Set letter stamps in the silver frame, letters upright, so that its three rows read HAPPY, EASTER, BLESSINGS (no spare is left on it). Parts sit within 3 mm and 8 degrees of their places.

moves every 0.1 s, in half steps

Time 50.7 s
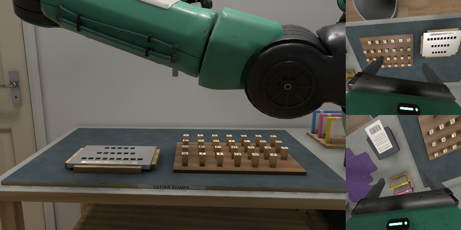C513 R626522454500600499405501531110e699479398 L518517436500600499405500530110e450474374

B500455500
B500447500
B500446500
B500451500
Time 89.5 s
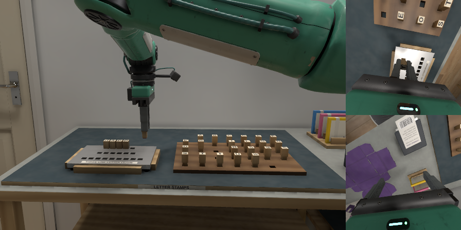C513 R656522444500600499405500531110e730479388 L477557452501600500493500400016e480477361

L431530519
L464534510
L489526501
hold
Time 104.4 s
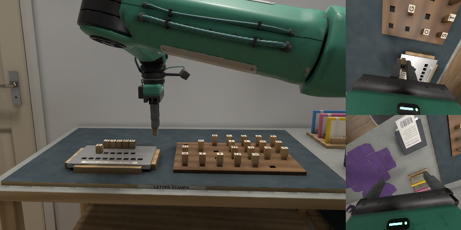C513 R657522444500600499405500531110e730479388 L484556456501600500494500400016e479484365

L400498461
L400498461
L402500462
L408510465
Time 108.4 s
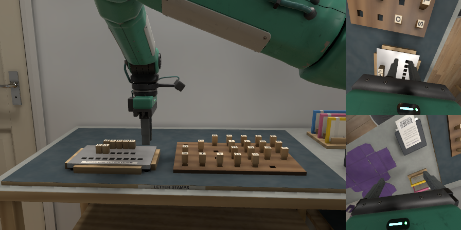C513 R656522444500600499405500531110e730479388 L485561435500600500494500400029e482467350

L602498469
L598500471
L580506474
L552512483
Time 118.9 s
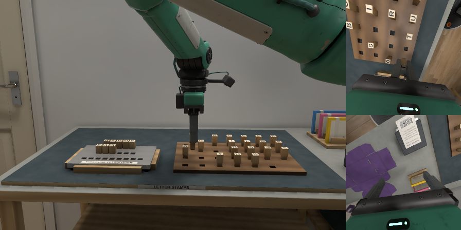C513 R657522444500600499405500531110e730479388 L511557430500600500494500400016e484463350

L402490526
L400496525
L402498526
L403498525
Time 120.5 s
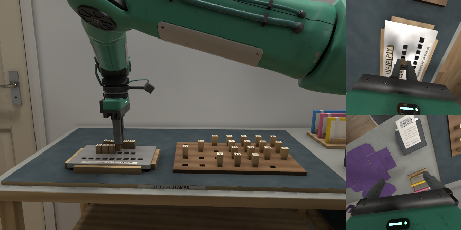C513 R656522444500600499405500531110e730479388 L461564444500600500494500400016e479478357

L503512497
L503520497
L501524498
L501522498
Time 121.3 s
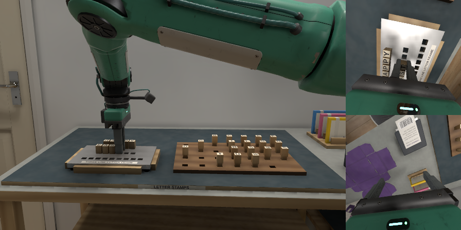C513 R656522444500600499405500531110e730479388 L462570444500600500494500400016e479480359

hold
L501498498502500501513
hold
L501498498500500500500
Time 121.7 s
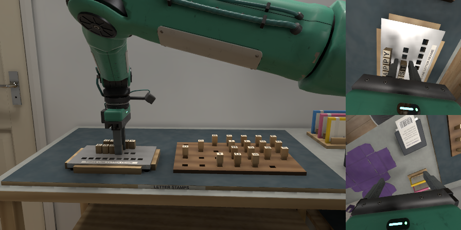C513 R656522444500600499405500531110e730479388 L462571444500600500494500400029e479480359

hold
L503494497
L503476497
L508456499
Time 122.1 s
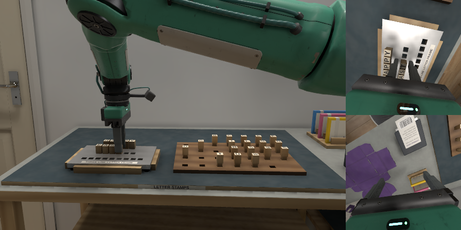C513 R656522444500600499405500531110e730479388 L462568444500600500494500400029e479480358

L543452507
L581460514
L601476517
L606490521e502508522
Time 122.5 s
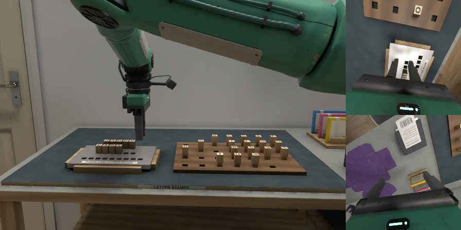C513 R657522444500600499405500531110e730479388 L479561447500600500494500400029e479477358

L609498521
L607498519
L607496519
L607496519
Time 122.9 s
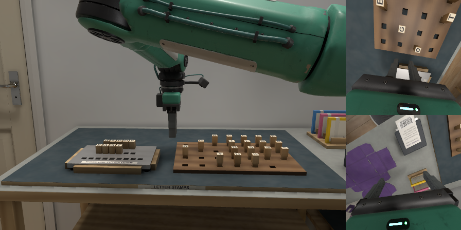C513 R656522444500600499405500531110e730479388 L503561453500600500494500400029e479482364

L609498521
L607498519
L605498520e511672557
L600498519e533678567
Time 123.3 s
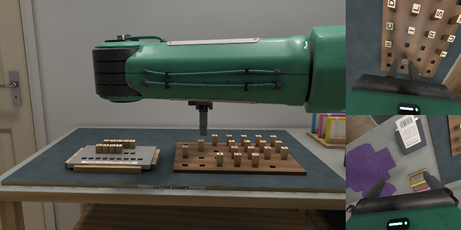C513 R656522444500600499405500531110e730479388 L525561458500600500494500400029e480508374

L606496521e554650579
L611496522e565606585
L612496520e561556580
L610496519e555522575
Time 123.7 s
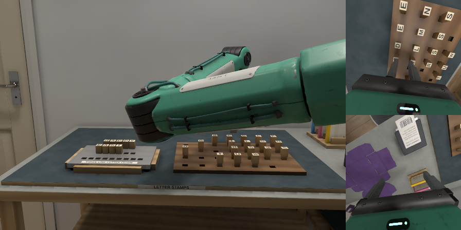C513 R656522444500600499405500531110e730479388 L549561463500600500494500400029e492531391

L605500520e552504570
L597504519e552506563
L571508513e543510545
L546514506
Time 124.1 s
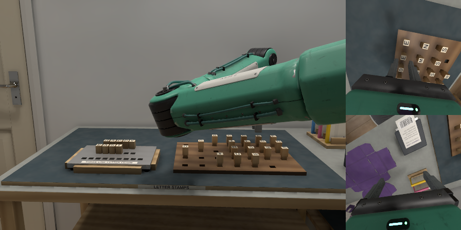C513 R657522444500600499405500531110e730478388 L567563467499600500494500400029e502532404

L522510502
L507502498
hold
hold
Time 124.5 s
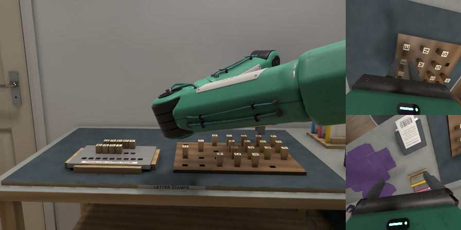C513 R656522444500600499405500531110e730479388 L569564467500600500494500400029e504534405

L500506497
L498514496
L498516496
L500516497
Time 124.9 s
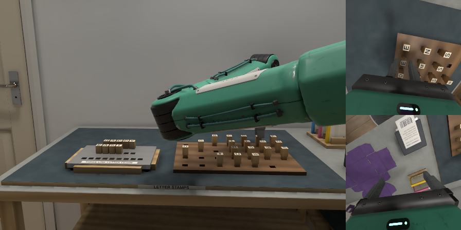C513 R656522444500600499405500531110e730479388 L568567467500600500494500400029e503534404

L501518498
L503522497
L503516497
L500506497
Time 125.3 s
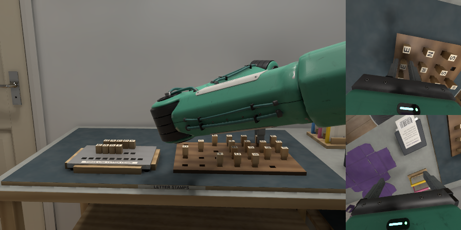C513 R656522444500600499405500531110e730479388 L568571467500600500494500400029e503536404

hold
L501498498
L501498498500500500471
hold
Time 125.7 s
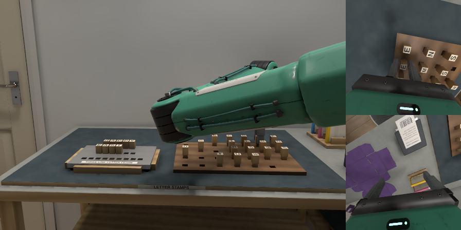C513 R656522444500600499405500531110e730479388 L568572467500600500494500400018e503536403

hold
hold
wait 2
L503474497
L498450496
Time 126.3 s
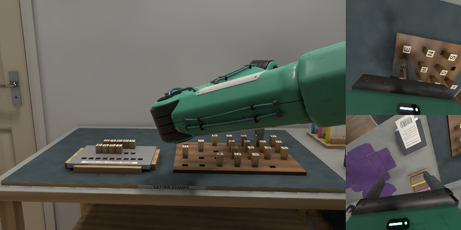C513 R656522444500600499405500531110e730479388 L568570467500600500494500400016e503535404

L473432492
L446428485e462444480
L418448478e444434458
L400474474
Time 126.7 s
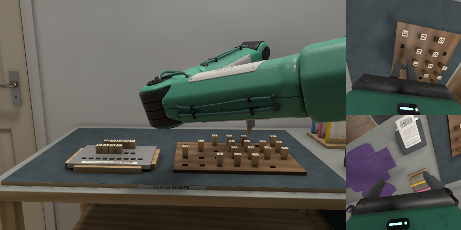C513 R656522444500600499405500531110e730479388 L557557464500600500494500400016e496525399

L393492473
L392496475
L393498473
L392498472
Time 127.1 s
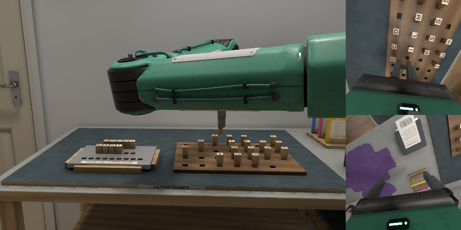C513 R656522444500600499405500531110e730479388 L534556459500600500494500400016e483513382

R503498497 L392498472
L393498473
L393498473
L390496474
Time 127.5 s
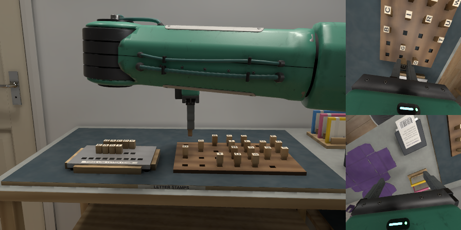C513 R656522444500600499405500531110e730479388 L510556453500600500494500400016e477499366

L392498472
L393498473
L393498473
L393500473
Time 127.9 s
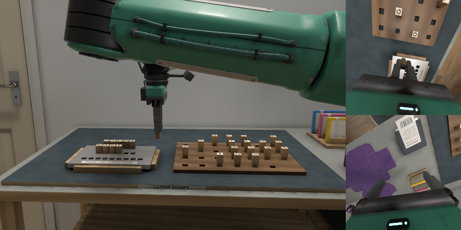C513 R656522444500600499405500531110e730479388 L486556448501600500494500400016e476488356

L399510476
L409522479
L440530485
L473532492
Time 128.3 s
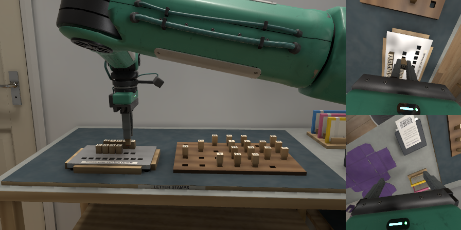C513 R656522444500600499405500531110e730479388 L467561444501600500494500400016e476486353

L495520496
hold
hold
hold
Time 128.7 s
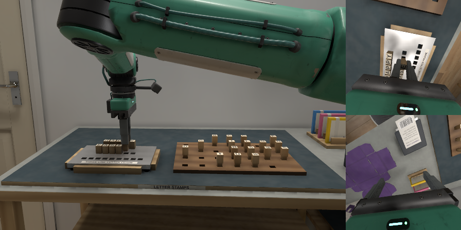C513 R656522444500600499405500531110e730479388 L466564443500600500494500400016e476486353

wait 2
L503504497
L503514497
L503522497
L501524498
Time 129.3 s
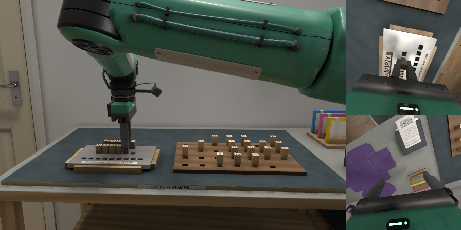C513 R656522444500600499405500531110e730479388 L466567443500600500494500400016e476487354

L501522498
L501516496
L501508496
hold
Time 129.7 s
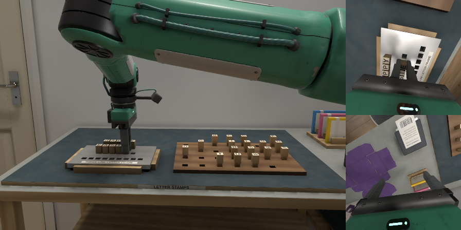C513 R656522444500600499405500531110e730479388 L466571443500600500494500400016e476488355

hold
hold
L501500498500500500513
hold
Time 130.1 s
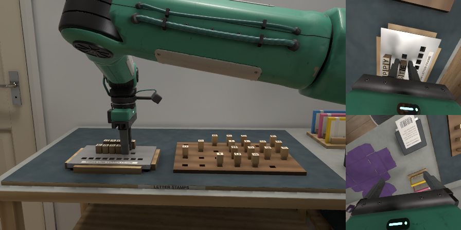C513 R656522444500600499405500531110e730479388 L466571443500600500494500400029e476488355

hold
hold
L503486497
L503466497
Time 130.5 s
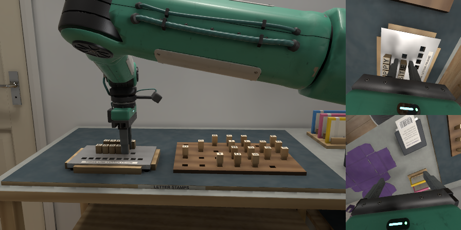C513 R656522444500600499405500531110e730479388 L466569443500600499494499400029e476488355

L521454496
L553454494
L581464495
L595480494
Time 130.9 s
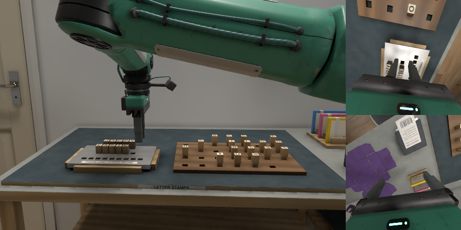C513 R657522444500600499405500531110e730479388 L479561443500600500494500400029e476485352

L603494493
L603498493
L603498493
L603498493
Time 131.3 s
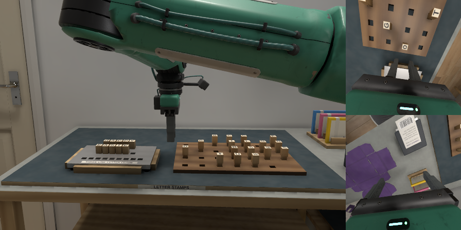C513 R656522444500600499405500531110e730479388 L501561442500600500494500400029e477485354

L603498493
L603496493
L600496493
L602498492
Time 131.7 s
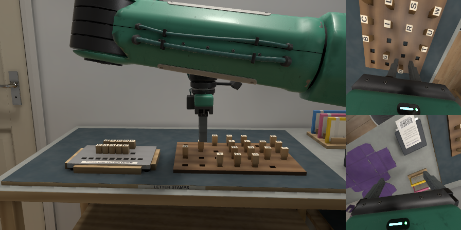C513 R656522444500600499405500531110e730479388 L523561441500600500494500400029e477491360

L599500492
L595502494
L576506494
L552510496
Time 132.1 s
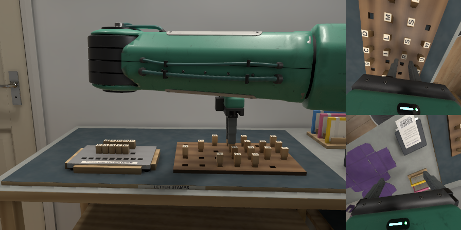C513 R656522444500600499405500531110e730479388 L541563440500600500494500400029e479503371

L527510496
L511504496
hold
hold
hold
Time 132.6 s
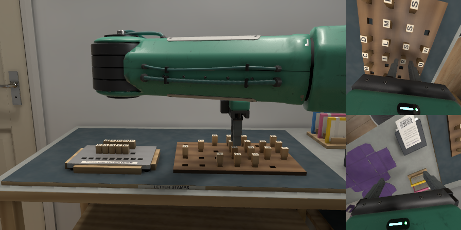C513 R656522444500600499405500531110e730479388 L544564440500600500494500400029e479506373

L501514498
L500528497
L500532497
L501526498
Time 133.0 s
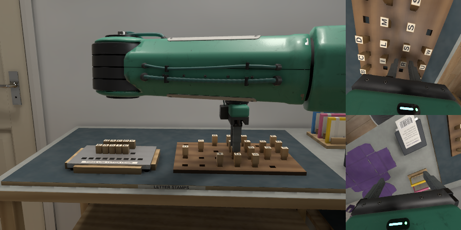C513 R656522444500600499405500531110e730479388 L543569440500600500494500400029e479506373

L503516497
L501506498
hold
hold
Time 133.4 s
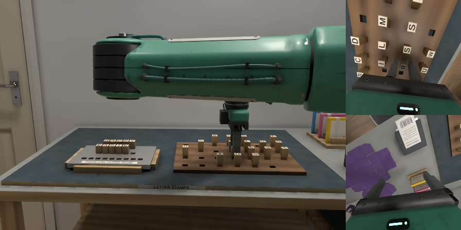C513 R656522444500600499405500531110e730479388 L543571440500600500494500400029e479507374

L501498496500500500471
hold
hold
hold
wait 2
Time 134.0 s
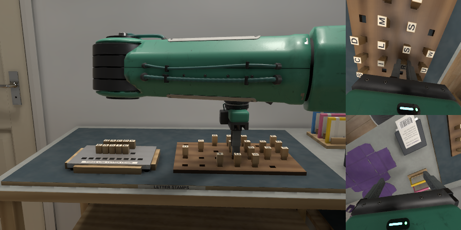C513 R656522444500600499405500531110e730479388 L543571440500600500494500400016e479507373

L501478498
L497454497
L478436498
L456430501
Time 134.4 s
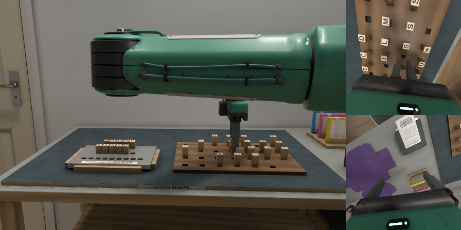C513 R656522444500600499405500531110e730479388 L542563440500600500494500400016e479504372

L428446501
L409470501e487448446
L399488501e492454450
L398496503e493462454
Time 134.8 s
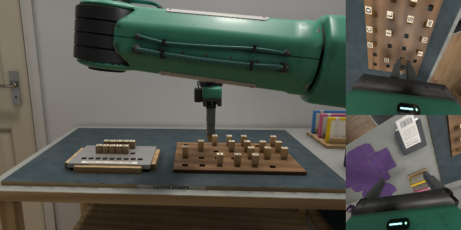C513 R656522444500600499405500531110e730479388 L523556441501600500494500400016e477493361

L398500503
L398498503502500501500
L396498501
L396498501
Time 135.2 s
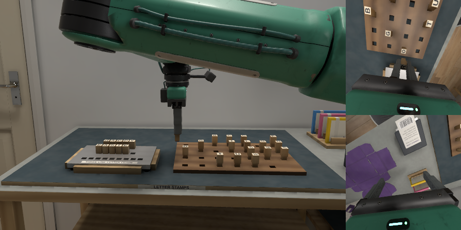C513 R656522444500600499405500531110e730479388 L500556442501600500494500400016e476486353

L398498503
L399500504
L406512502
L418524501
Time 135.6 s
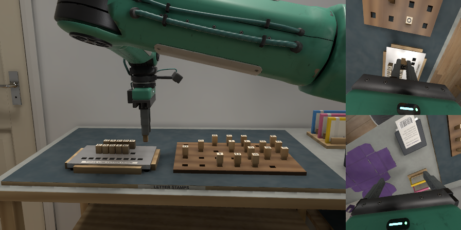C513 R656522444500600499405500531110e730479388 L478557443501600500494500400016e476484351

L449532500
L480530499
L497516497
L500504497
